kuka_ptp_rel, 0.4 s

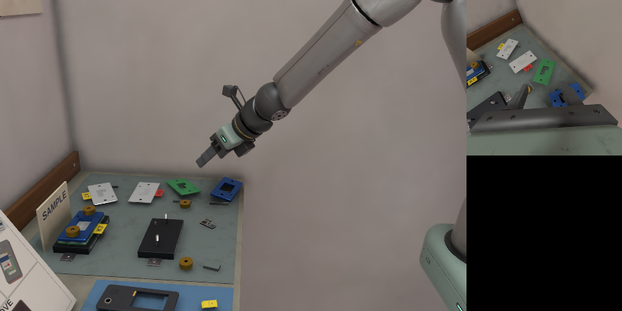R joints -9 28 -32 117 135 3 65, 595 -215 979, 58 -36 -73, -56 -83 -3, 67. Torso joints 515. Base. Camera 523 627 1337, 2 -92 -38, -100 -4 4

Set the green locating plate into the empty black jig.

PTP_REL {A1 -11.23, A2 21.64, A3 -13.54, A4 -11.51, A5 15.81, A6 -2.98, A7 13.92}
